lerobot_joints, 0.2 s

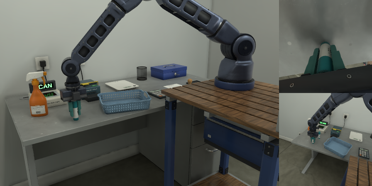R joints -67 54 3 84 -4 42 73, 429 700 38, 0 0 -100, 0 -100 0, 24. Camera -647 1028 464, 80 -52 -29, -54 -84 -1
{"j1.pos": -67.4, "j2.pos": 54.1, "j3.pos": 3.5, "j4.pos": 83.8, "j5.pos": -4.3, "j6.pos": 42.3, "j7.pos": 72.5, "grip.pos": 22}

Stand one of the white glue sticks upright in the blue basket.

{"j1.pos": -67.2, "j2.pos": 49.9, "j3.pos": 3.6, "j4.pos": 84.7, "j5.pos": -4.0, "j6.pos": 45.4, "j7.pos": 72.3, "grip.pos": 0}
